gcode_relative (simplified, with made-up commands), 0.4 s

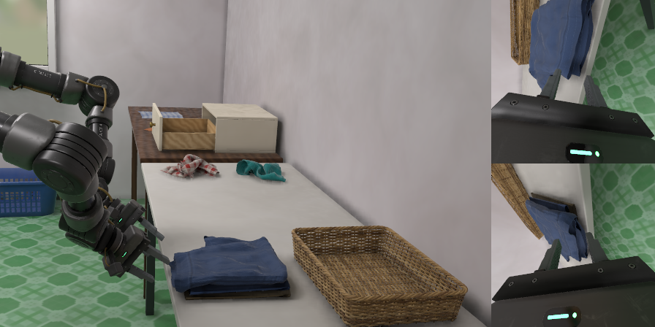R 586 -97 76, 76 25 -60, -62 -1 -79, 48. L 583 51 77, 76 -24 -60, -61 0 -79, 45. Base. Camera 508 -1363 666, 21 95 -24, 98 -20 6

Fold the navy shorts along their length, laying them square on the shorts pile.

T1 G91 G1 X19.4 Y-3.7 Z-30.5 A0.7 B-8.9 C0.6 S47.6
T2 G91 G1 X17.9 Y-12.0 Z-28.9 A-0.7 B-8.7 C-0.8 S49.2
